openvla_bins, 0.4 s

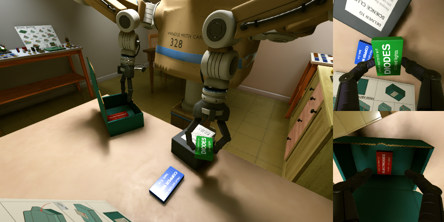R -190 -74 724, -17 87 46, 50 48 -72, 64, tips 0 -40 146, 0 40 147. L 112 107 454, -5 92 39, 98 13 -16, 45, tips 0 30 146, 0 -31 146. Base. Camera 465, 2 -84 -54

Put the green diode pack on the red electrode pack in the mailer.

129 128 127 128 128 128 129 128 128 128 128 128 128 129 129 127 128 128 128 60 128 128 128 128 128 128 124 109 113
